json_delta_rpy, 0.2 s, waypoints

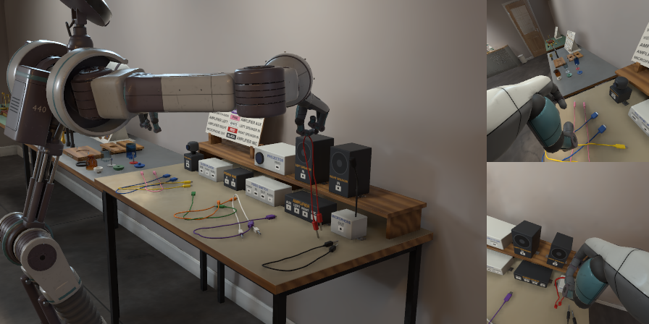R 715 -302 1146, 3 20 -98, 99 -13 0, 0, tips 24 50 134, 28 65 137, 9 56 78. L 573 511 1036, 25 0 -97, 0 -100 0, 20, tips 24 -30 134, 25 -87 135, 8 -54 93. Base. Camera -589 -1731 1571, 57 78 -26, 81 -59 0

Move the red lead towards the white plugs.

{"right": {"position": {"x": -50.0, "y": -0.7, "z": -110.0}, "rotation": {"roll": 0.3, "pitch": 0.1, "yaw": -2.8}, "thumb": {"thumb_x": 2.0, "thumb_y": 13.9, "thumb_z": -8.0}, "index": {"index_x": 3.0, "index_y": -13.9, "index_z": -10.0}, "middle": {"middle_x": 0.0, "middle_y": 1.0, "middle_z": -2.0}}, "left": {"position": {"x": 0.0, "y": 0.3, "z": -1.3}, "thumb": {"thumb_x": 0.0, "thumb_y": 0.0, "thumb_z": 0.1}, "index": {"index_x": 0.3, "index_y": -0.2, "index_z": 0.1}, "middle": {"middle_x": 0.0, "middle_y": -0.2, "middle_z": -0.1}}, "base": {"forward": 0.1, "left": -0.1, "turn_left": 0.0}}
